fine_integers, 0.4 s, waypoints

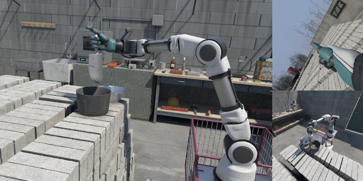R 273 -786 1439, 96 -25 11, -25 -97 -1, 0, tips 70 93 80, 22 41 62, 6 39 53, -12 41 47. Camera 1179 -399 1481, -95 -17 -26, -20 98 7
27262,-78596,143885,19666,-2660,21920,0,6951,9270,7955,2206,4130,6243,560,3941,5343,-1201,4083,4692

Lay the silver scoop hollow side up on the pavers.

31865,-77001,142625,19948,-1957,21760,0,6404,9588,7929,2218,4287,5952,539,4256,5381,-1240,4304,4682
